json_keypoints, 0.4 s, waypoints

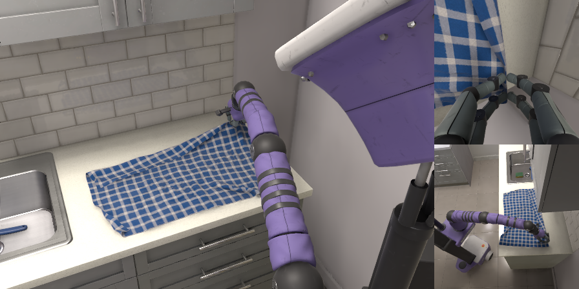R 274 -809 994, 16 -60 -78, 45 -66 60, 0, tips 19 -8 148, 18 8 148, -18 8 148, -18 -6 148. Camera 168 629 1860, 10 -82 -57, -99 -12 0
{"arm": {"points": [254.3, -736.7, 1087.8, 269.1, -802.3, 987.9, 278.1, -815.5, 999.9], "thumb": [18.8, -8.0, 148.1], "index": [18.4, 7.8, 148.5], "middle": [-18.4, 7.7, 148.4], "ring": [-18.4, -5.8, 148.4]}}

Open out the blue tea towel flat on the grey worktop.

{"arm": {"points": [256.0, -754.1, 1032.8, 271.8, -826.4, 937.9, 281.1, -838.6, 950.8], "thumb": [18.5, 10.3, 139.4], "index": [18.4, -18.3, 134.5], "middle": [-18.4, -17.7, 134.6], "ring": [-18.4, 19.1, 134.8]}}
